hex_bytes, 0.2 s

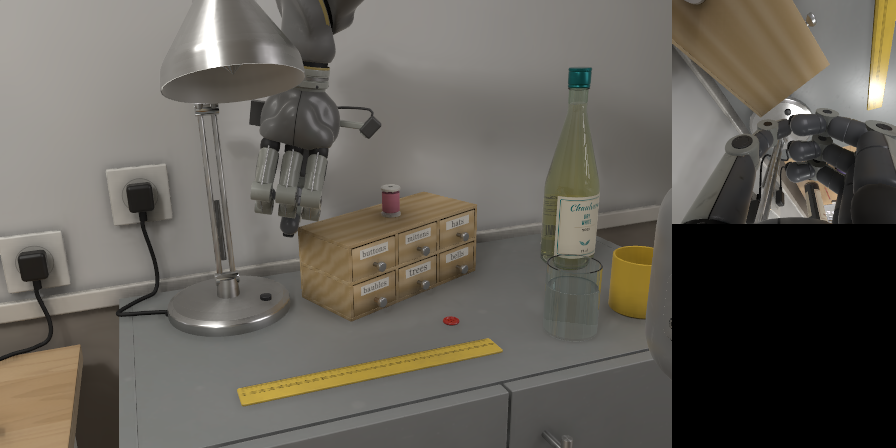R -73 263 836, -17 99 -1, -7 -2 -100, 0, tips 0 -1 176, 30 14 132, 0 15 133, -30 14 133. Camera 392, -1 31 95, 100 4 0

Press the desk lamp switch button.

74486D9A87FC7F8701FFF800800800800800800800800800800800800
